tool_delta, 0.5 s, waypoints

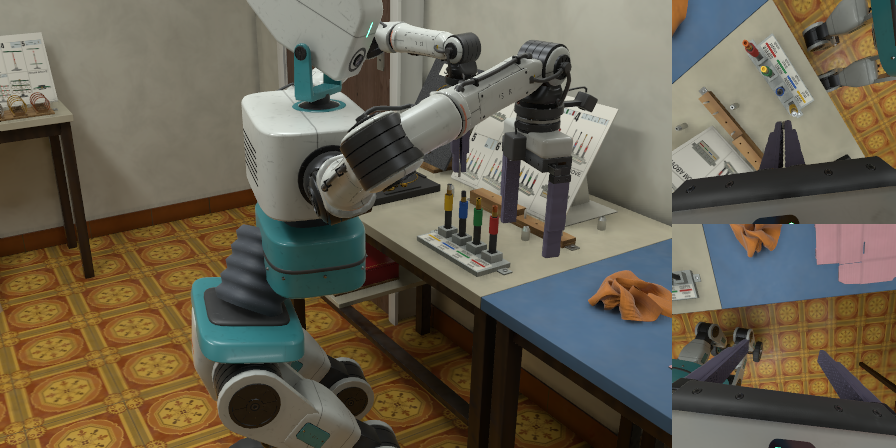R 288 475 1092, 0 100 0, 25 0 -97, 128. L 262 546 1626, 1 100 1, -100 2 -4, 4. Base. Camera 718, -1 39 92, 100 2 0

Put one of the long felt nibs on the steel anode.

R500500500 L502522500498500508496 B500500500
